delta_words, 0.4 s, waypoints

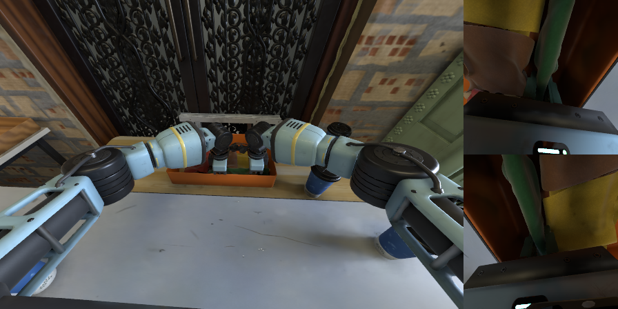R 88 517 400, 0 100 1, 3 -1 100, 16. L -41 521 400, 0 100 1, -3 1 -100, 16. Base. Head 3 45. Camera 514, 0 71 71, 100 0 0

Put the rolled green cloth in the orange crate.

R down 4 tipaway 0 open 5 L down 5 near 1 tipaway 0 open 15 B500500500
